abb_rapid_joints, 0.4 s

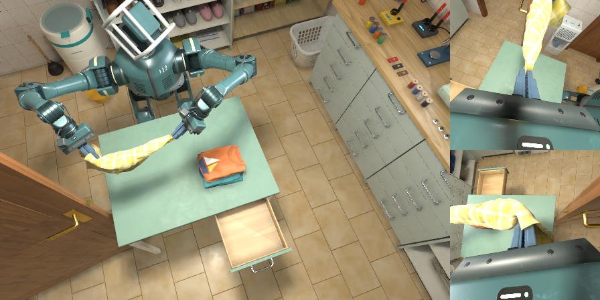R joints 135 50 -98 85 -68 84 19, 518 -240 1223, 50 29 -82, 36 -93 -10, 3. L joints 121 37 -88 80 -45 71 -28, 503 58 1221, 18 -73 -66, -97 -23 0, 2. Torso joints 316. Base. Camera 1015 108 2184, -39 10 -92, 26 97 0
T_ROB_R: MoveAbsJ [135.3,49.8,-98.4,84.6,-67.6,83.5,19.3], vmax, fine, tool0;
T_ROB_R: g_MoveTo 2.7;
T_ROB_L: MoveAbsJ [121.2,36.9,-87.7,79.6,-45.4,70.6,-27.6], vmax, fine, tool0;
T_ROB_L: g_MoveTo 2.5;
Set_torso [316.3];
Set_base [0.0,0.0,0.0];

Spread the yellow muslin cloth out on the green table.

T_ROB_R: MoveAbsJ [133.8,51.4,-97.1,83.2,-62.7,83.1,25.2], vmax, fine, tool0;
T_ROB_R: g_MoveTo 0.0;
T_ROB_L: MoveAbsJ [122.3,35.6,-88.1,78.3,-45.6,73.7,-27.8], vmax, fine, tool0;
T_ROB_L: g_MoveTo 5.1;
Set_base [0.1,0.1,0.0];
